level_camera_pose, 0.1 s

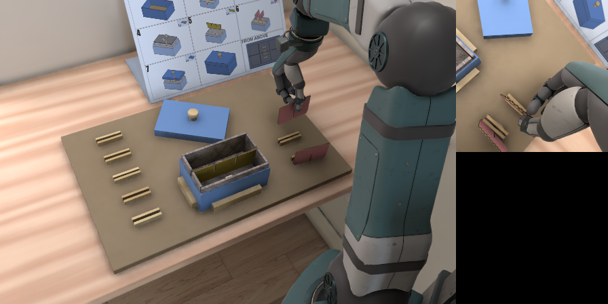R 183 650 684, 32 80 -51, -42 60 68, 0, tips 16 42 122, 19 53 109, 6 43 75. Base. Camera 777, 5 76 65, 100 -6 0
R546663421532580449458560568000t500500500i500500500m500500500 B500500500

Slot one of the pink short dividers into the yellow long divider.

R540660417542580457445560558000t501505498i500498500
